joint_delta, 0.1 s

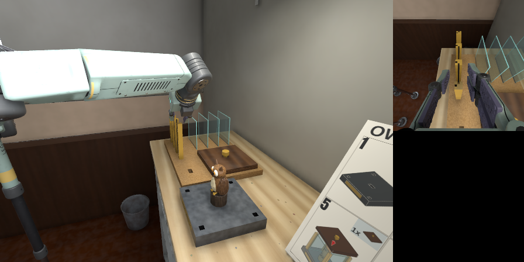R joints 54 108 -91 94 -25 67 -73, 720 131 185, -14 76 -64, 98 19 0, 34. Torso joints 618. Base. Camera 705 -533 378, 11 93 -35, 99 -12 -1

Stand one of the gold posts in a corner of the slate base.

R498476481512478479490500
